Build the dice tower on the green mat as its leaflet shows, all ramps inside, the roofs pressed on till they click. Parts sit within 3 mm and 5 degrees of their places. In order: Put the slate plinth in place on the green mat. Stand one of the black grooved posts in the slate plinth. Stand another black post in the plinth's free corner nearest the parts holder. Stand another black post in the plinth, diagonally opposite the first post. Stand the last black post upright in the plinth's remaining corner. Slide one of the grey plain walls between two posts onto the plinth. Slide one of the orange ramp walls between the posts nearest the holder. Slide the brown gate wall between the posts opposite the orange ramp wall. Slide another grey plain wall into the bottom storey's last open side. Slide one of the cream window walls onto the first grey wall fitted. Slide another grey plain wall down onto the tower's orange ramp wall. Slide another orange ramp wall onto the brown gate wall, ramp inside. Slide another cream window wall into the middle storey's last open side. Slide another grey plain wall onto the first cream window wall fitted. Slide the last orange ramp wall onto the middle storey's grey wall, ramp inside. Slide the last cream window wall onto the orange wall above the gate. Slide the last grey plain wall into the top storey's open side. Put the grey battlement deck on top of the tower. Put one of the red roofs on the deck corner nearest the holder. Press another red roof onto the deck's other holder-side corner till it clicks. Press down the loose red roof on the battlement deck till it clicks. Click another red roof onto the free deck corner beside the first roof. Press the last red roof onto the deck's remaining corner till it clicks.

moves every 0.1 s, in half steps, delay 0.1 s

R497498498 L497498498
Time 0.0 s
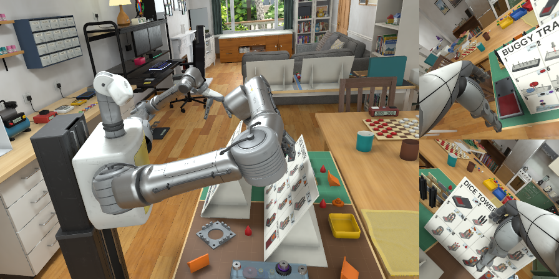C524 R544621483500600500600500507104t509490633i525612635m507613635r489613631e520576394 L500628607500600500400500493104t509510633i525388635m507387635r489387631e402623627

Lt500502500i500498499m500499500
Lt499509497i500488495m500493497r500497499
R499498497 Lt498519490i500479487m500484490r500492495
Lt498524486i500476481m500477484r500482488
Lt498519487i500482483m500479483r500476482
Lt499510491m500489489r500484486
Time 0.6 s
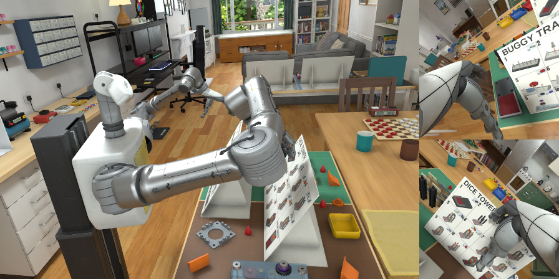C524 R544621483500600500600500507104t509490633i525612635m507613635r489613631e520576394 L500628607500600500400500493104t506533621i525364619m507367622r489373622e402623627

Lm500494493
Lr500495495
Li500500499
R497496498 L499494497
R497488498e501492503 L499488497r500499499e502488501
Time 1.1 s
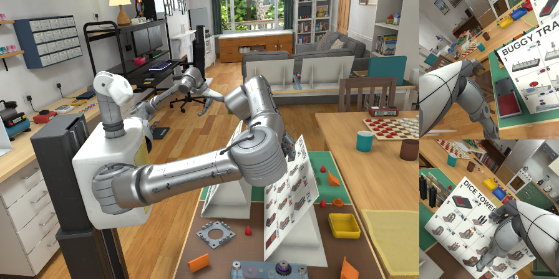C524 R544621483500600500600500507104t509490633i525612635m507613635r489613631e520576394 L500628607500600500400500493104t506539615i525358612m507358612r488358609e402622627

R498480499e501482503 L498478499e500478500
R498470499e502472501 L497470498e500470500
R497462498e502466501 L497462498e502464501
R498454496e502460501 L498454496e504456500
R498446496e499456502 L498446496e504450500
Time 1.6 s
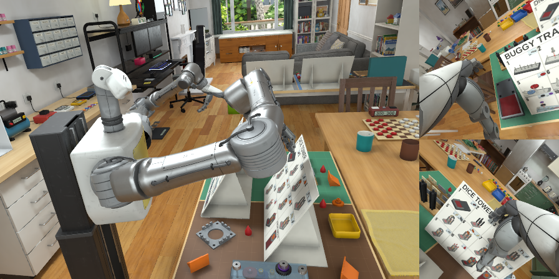C524 R544614483500600500600500507104t509490633i525612635m507613635r489613631e519568394 L500620607500600500400500493104t506539615i525358612m507357612r488357608e402614627

R499452497e501458503 L497450498e503454502
R498458499e501462503 L498458499e502458501
R498464499e501466503 L499462497e502462501
R497464498e502468501 L498464496e502464501
R498464496e502466501 L497462498e500464500
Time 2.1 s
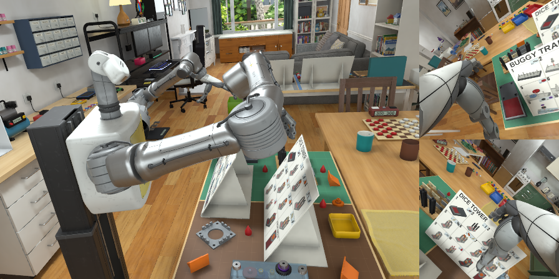C524 R544602483500600500600500507104t509490633i525612635m507613635r489613631e519557394 L500609607500600500400500493104t506539615i525358612m507357612r488357608e402603627

R498460496e502462501 L497458498e502460501
R497460498e501462503 L497458498e502458501
R497460498e501466503 L499460497e502460501
R498464499e503470502 L499464497e502464501
R499462497e503464502 L497460498e502460501
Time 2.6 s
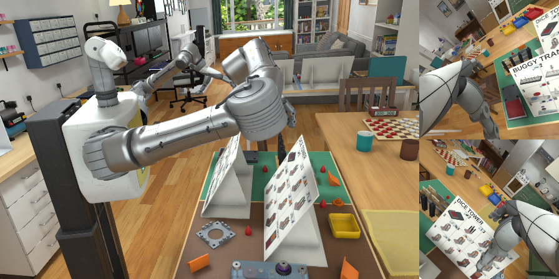C524 R544592483500600500600500507104t509490633i525612635m507613635r489613631e519547394 L500598607500600500400500493104t506539615i525358612m507357612r488357608e403593627

R498456496e502458501 L497456498e500456500
R497452498e501456503 L498454496e502454501
R497458498e501460503 L498458496e502458501
R497460498e501462503 L497458498e502458501
R498460496e502464501 L498460499e502460501
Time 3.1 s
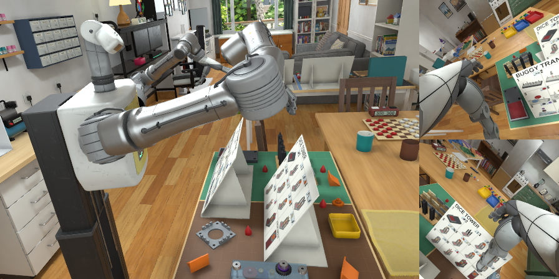C524 R544581483500600500600500507104t509490633i525612635m507613635r489613631e519535394 L500587607500600500400500493104t506539615i525358612m507357612r488357608e402582627

R499460497e502464501 L498458499e502458501
R499460497e501464503 L498458496e502458501
R497464498e502466504 L498462496e502464501
R497460498e503464502 L497460498e502460501
R497454498e501460503 L497454498e500454500
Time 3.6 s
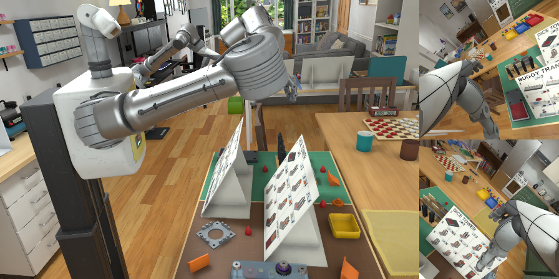C524 R544571483500600500600500507104t509490633i525612635m507613635r489613631e519525394 L500577607500600500400500493104t506539615i525358612m507357612r488357608e402571627

R498460496e501462503 L498458496e502458501
R498464496e502464501 L498462496e502462501
R498466496e503466502 L497464498e500462500
R497472498e503470502 L497472498e498468499
R497482498e502482504 L498482496e498478499
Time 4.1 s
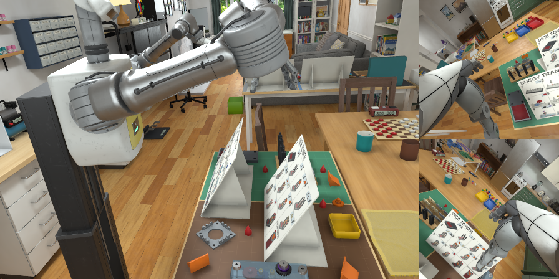C524 R544561483500600500600500507104t509490633i525612635m507613635r489613631e520515394 L500567607500600500400500493104t506539615i525358612m507357612r488357608e402561627

hold
hold
hold
hold
L497496498
R497496498
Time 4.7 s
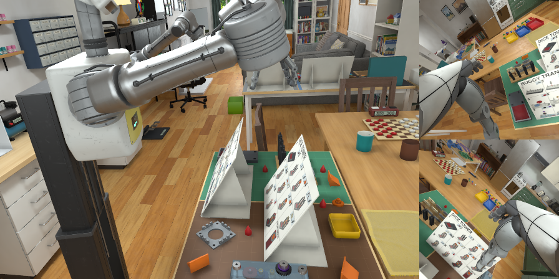C524 R544559483500600500600500507104t509490633i525612635m507613635r489613631e520514394 L500565607500600500400500493104t506539615i525358612m507357612r488357608e402560627

B502506497
B506515491
B511526485
B516536479
B519544475
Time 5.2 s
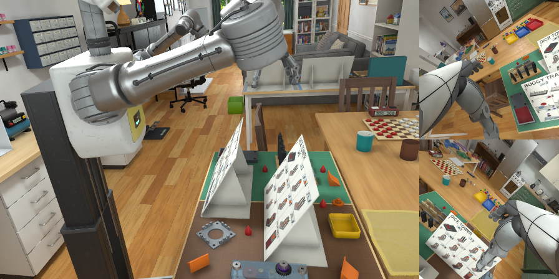C524 R548559487500600500600500503104t509490633i525612635m507613635r489613631e520514400 L509565613500600500400500497104t506539615i525358612m507357612r488357608e412560637

B522549472
B524553469
B524554468
B523553468
B522550470
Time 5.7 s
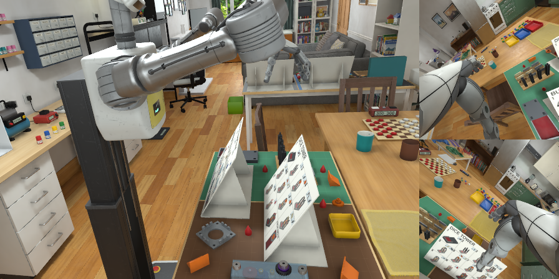C524 R560559500500600500600500491104t509490633i525612635m507613635r489613631e522514415 L537566630500600500400500509104t506539615i525358612m507357612r488357608e442560664

B520545474
B517538478
B512529483
B507518489
R491496492 B503508496
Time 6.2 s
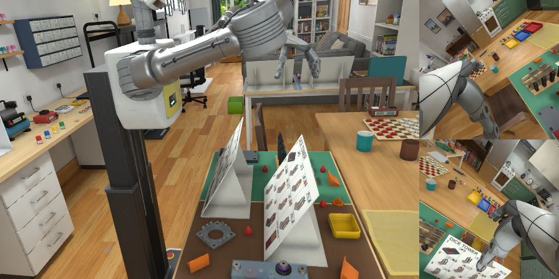C524 R569559507499600500599500484104t509490633i525612635m507613635r489613631e524514425 L556566638499600500401499516104t506539615i525358612m507357612r488357608e464560679

hold
hold
hold
hold
hold
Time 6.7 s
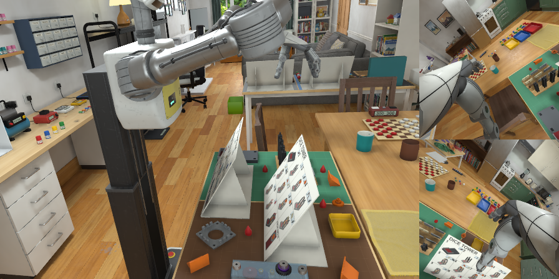C524 R569559507500600500599500484104t509490633i525612635m507613635r489613631e525514426 L555565638500600500401500516104t506539615i525358612m507357612r488357608e464560679

hold
hold
hold
L488522490500510500500t500497502i500503503m500503503r500503503
L478552486500524500500t501493505i500507507m500507507r500507507
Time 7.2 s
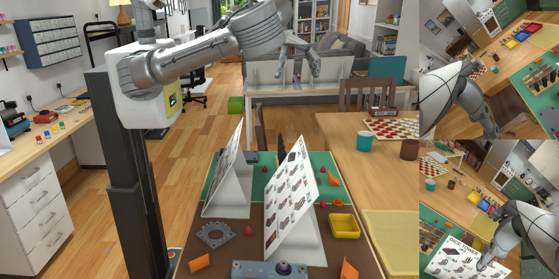C524 R569559507500600500599500484104t509490633i525612635m507613635r489613631e525514426 L554567637500600500402500519104t506538615i525358612m507358613r488358609e463562679

R499500502 L470582480500536500500t501492508i500510509m500510509r500510509
L461600475500544500500t501489509i500511509m500511509r500510509
L456610472500548500500t501489507i500511509m500511509r500510509
L456612469498550499500t501492504i500506505m500505504r500505504
L457610467498550499500t499493504i500503501m500501500r500504503
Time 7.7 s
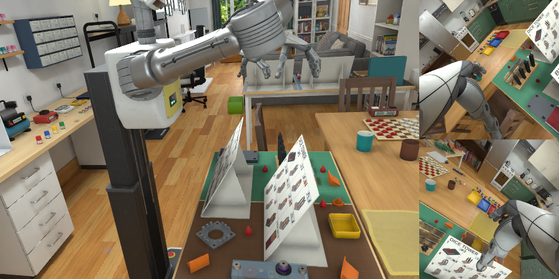C524 R569559507500600500599500484104t509490633i525612635m507613635r489613631e525514426 L545595631500600500418500557104t507523627i525374626m507374627r489372623e451581675

L457610467500550500500t499507497i500501501m500501501r500502501
L457612470500550500500t499505498i500503503m500504504r500504503
L456612472500550500500t500502498m500504503r500503502
L457612470500550500500
L457612470500550500500t500497500e491534480
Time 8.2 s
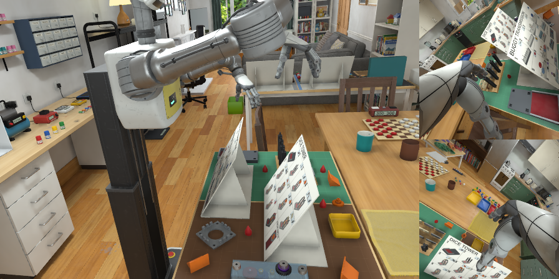C524 R569559507500600500599500484104t509490633i525612635m507613635r489613631e525514426 L534626623500600500453500588104t507524626i525377629m507377629r489377625e442593669

L457610470500550500500t500496501i500502500m500501500e496534481
L457610470500550500500t499483506i500510504m500506502e502530482
L457610470501550498500t500499500i500499499m500500501e508528484
L459610471501548498500t500503499i500496499m500498500e514530483
L462604473500544500500e518532483
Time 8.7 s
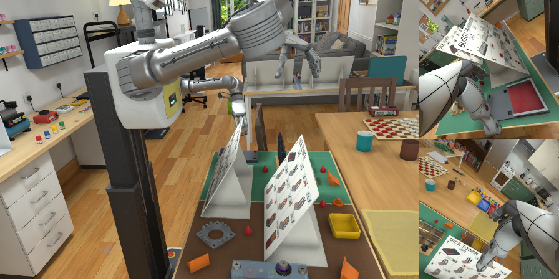C524 R569559507500600500599500484104t509490633i525612635m507613635r489613631e525514426 L523657615500600500499500600104t508518628i525379630m507378630r489377625e442601663

L468594479502536501500t500502499e517532480
L480570487501522498500e512526482
L492546495
L497522498500500500500
L498504499
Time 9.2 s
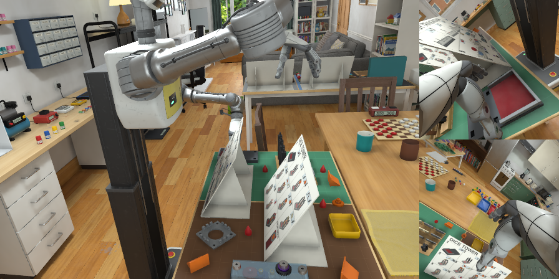C524 R569559507500600500599500484104t509490633i525612635m507613635r489613631e525514426 L519675613500600500516500599104t508520627i525377629m507377630r489377626e444607660

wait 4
L497496498
hold
hold
hold
L497506501
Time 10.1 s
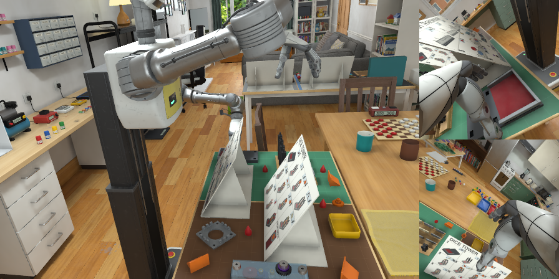C524 R569559507500600500599500484104t509490633i525612635m507613635r489613631e525514426 L518675612500600500516500599104t508520627i525377629m507377630r489377626e444607660

L499516502
L500522500
R497498498 L500524500
L499528502
L497534501
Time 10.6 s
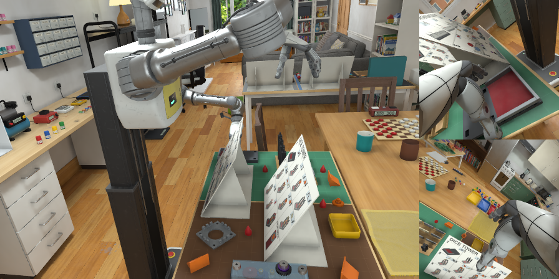C524 R569559507500600500599500484104t509490633i525612635m507613635r489613631e525514426 L519680613500600500516500599104t508520627i525377629m507377630r489377626e445609658

L497532498
L498526499
L498514499
hold
hold
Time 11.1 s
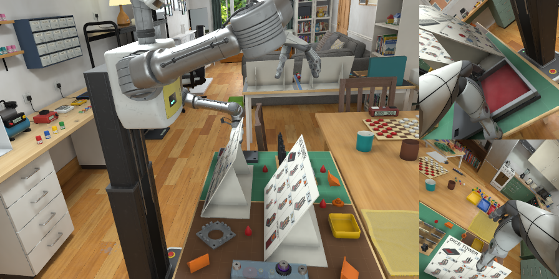C524 R569559507500600500599500484104t509490633i525612635m507613635r489613631e525514426 L519687613500600500516500599104t508520627i525377629m507377630r489377626e446611656

Lt500498501i500504502m500502501r500502501
Lt501495503i500508504m500506503r500505503
Lr500505503
Lt500496503i500501500m500505503r500505503
Lt500496502m500504502r500505503
Lt499507497m500505502r500505502
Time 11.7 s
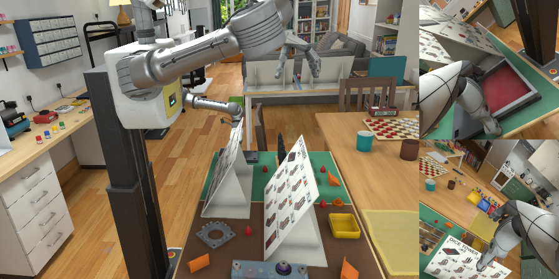C524 R569559507500600500599500484104t509490633i525612635m507613635r489613631e525514426 L519687613500600500516500599104t508516630i525381631m506384633r489383629e446611656

Lt499506497m500501500
Lt500477505i499511503m500505500r500503501
Lt502455507i499521505m500511501r500505501
Lt502444501i499527505m500515501r500507502
L498500499t501450500i499526505m500517501r500509502
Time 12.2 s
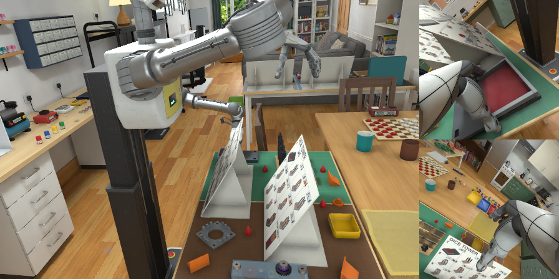C524 R569559507500600500599500484104t509490633i525612635m507613635r489613631e525514426 L519687613500600500516500599104t509508632i525385632m507385634r489385631e446611656

Lt501452500i499526505r500510502
Lt501452500
Lt500452500
Lt500452500
Lt500452500
L498498499502500501500t500452500
L501494498t500452500
L499490497t500452500i499528505
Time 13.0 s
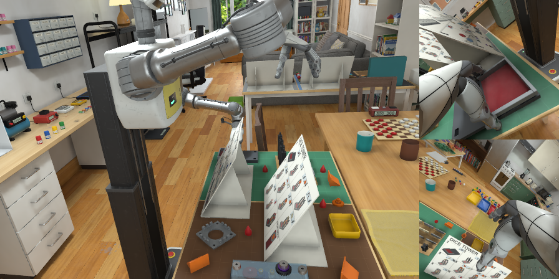C524 R569559507500600500599500484104t509490633i525612635m507613635r489613631e525514426 L519687613499600500516500599104t509508633i525383631m507385634r489384630e446611656

L499486497t500453500m500519501
L499480497t500453500i498528505
L499478497501502498500t499453500
Lt499453500m499519501
L498482499t499453500
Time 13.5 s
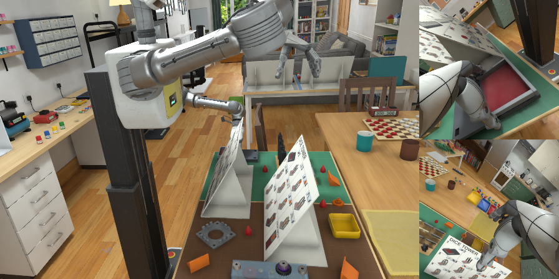C524 R569559507500600500599500484104t509490633i525612635m507613635r489613631e525514426 L519685613499600501517500599104t509508633i525384631m507385634r489385630e446610657

Lt499453500
Lt499454500r501511502
Lt499454500
Lt498454500e510486514
Lt498454500e523466531
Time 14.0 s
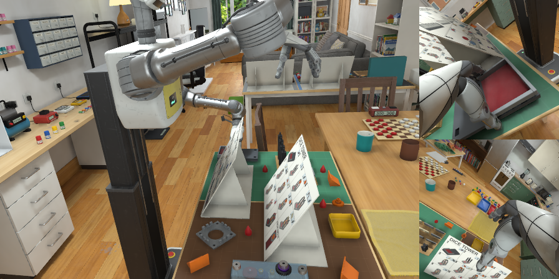C524 R569559507500600500599500484104t509490633i525612635m507613635r489613631e525514426 L519684613499600501517499599104t509508633i525383631m507385634r489385630e447609658

Lt498454500e530452538
Lt498454500e525458531
Lt498454500
Lt498454500
Lt497454500i499529505
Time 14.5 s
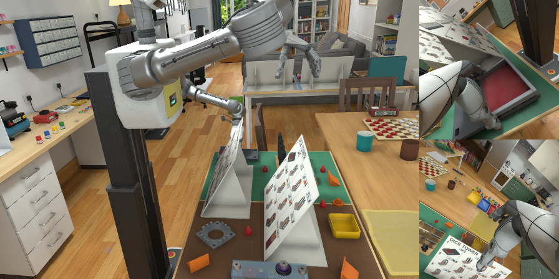C524 R569559507500600500599500484104t509490633i525612635m507613635r489613631e525514426 L519684613499600501517499599104t509508633i525384631m507385634r489385630e451602664

Lt497454500r500512503
Lt497454500
L501486498t497455500
L512474496t497455500r500513503
L528464494499498497500t497455500
L547466490t497455500
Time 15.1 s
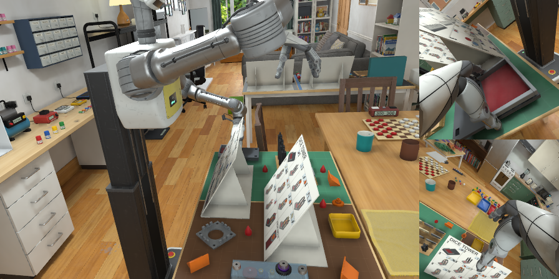C524 R569559507500600500599500484104t509490633i525612635m507613635r489613631e525514426 L522681613500600500516500599104t509508633i525384631m507385634r489385631e453601665

L560476489t497455500
L561488487501498498500t496455500m500519501r500513503
L551498490t496455500
L526512493499498497500t496455500
L505518496t496455500
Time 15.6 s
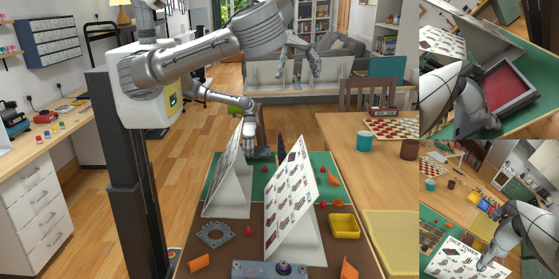C524 R570559507500600500599500484104t509490633i525612635m507613635r489613631e525514426 L536681611500600501515499599104t509508633i525384631m507385634r489385631e465605662

L496508500t496455500
Lt496455500
Lt496455500
Lt496455500
L498494496t496456500
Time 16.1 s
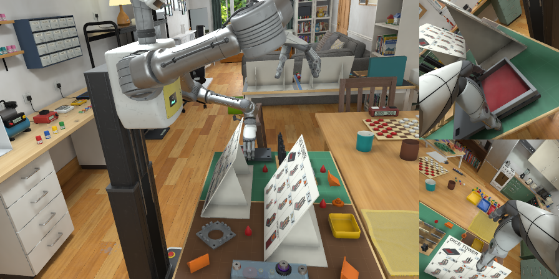C524 R569559507500600500599500484104t509490633i525612635m507613635r489613631e525514426 L536683611501600501515499599104t509508633i525384631m507385634r489385631e464606661

L497498498498500499500t496456500
L497502498497500498500t496456500
L497504498t495456500
L497504498499500497500t495456500
L498504499t495456500
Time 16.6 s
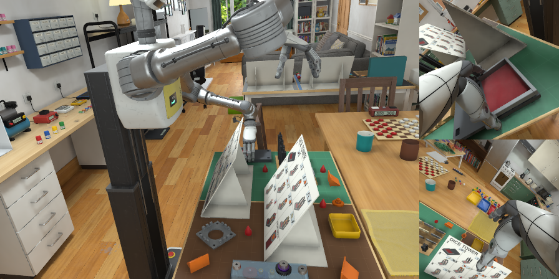C524 R569559507500600500599500484104t509490633i525612635m507613635r489613631e525514426 L536686610501600499514501599104t509508633i525384631m507385634r489385631e464608660

L498502499t495456500
Lt495456499r500514503
Lt495456500
Lt495457500m499520502
Lt495457500i498530506
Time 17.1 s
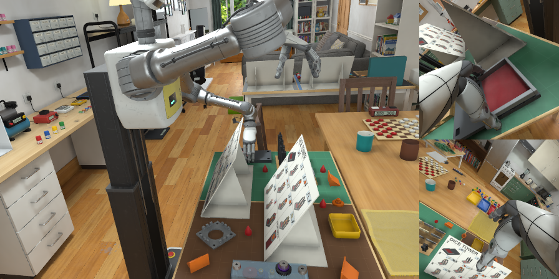C524 R569559507500600500599500484104t509490633i525612635m507613635r489613631e525514426 L536687611502600499515501599104t509508633i525383631m507385634r489385631e464608659

L498492499t495457499i498530505
Lt495457500m499520501
Lt495457500
Lt495457500
L497490498t494457500
Lt494457500
Lt494457500
Lt494457500
L498498499t495464501i499526505m499517501r500512502
Lt497485502i500511503m500507501r500505501
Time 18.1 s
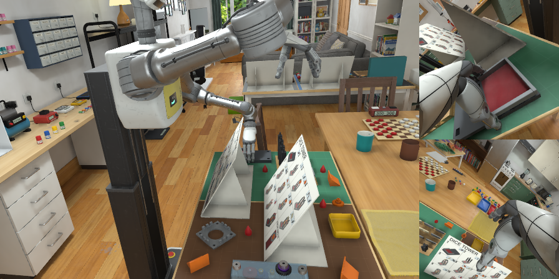C524 R569559507500600500599500484104t509490633i525612635m507613635r489613631e525514426 L536687611502600499515501599104t509508633i525383631m507384634r489385631e464608660

L498496499500500500500t500501500i500500501m500499500r500499500
Li500501500
Li500501500m500500499
Lt500499501i500501500m500500499r500500499
Lt500500501i500499498m500498498r500498498
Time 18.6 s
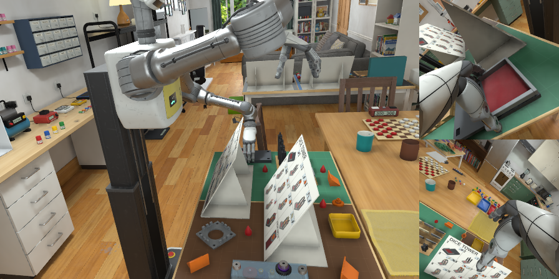C524 R569559507500600500599500484104t509490633i525612635m507613635r489613631e525514426 L536687611502600499514501599104t509512632i525381630m507382633r489383630e464608660

Lt500503499i500494495m500494496r500495496
Lt499507495i499489492m499492494r500494495
Lt499510494i499491495m499496497r500496497
Lt500505496i500497499m499501500r500499499
L497486498t500499500i500501502m500503502
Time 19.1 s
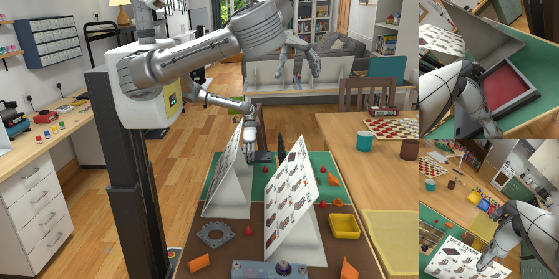C524 R569559507500600500599500484104t509490633i525612635m507613635r489613631e525514426 L536687611502600499515501599104t507522627i525370623m506376628r489377625e464608660

L498468499i500503503
L498450499i500503502
L499438497i500503502
L498444499i500503502
L497462498
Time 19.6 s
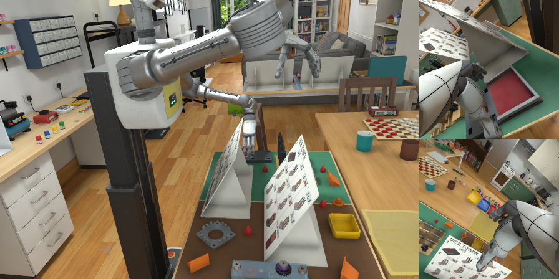C524 R569559507500600500599500484104t509490633i525612635m507613635r489613631e525514426 L536675611502600499515501599104t508519628i525375627m507378630r489377625e464602664

L498478499i500503502
hold
Li500502502
hold
hold
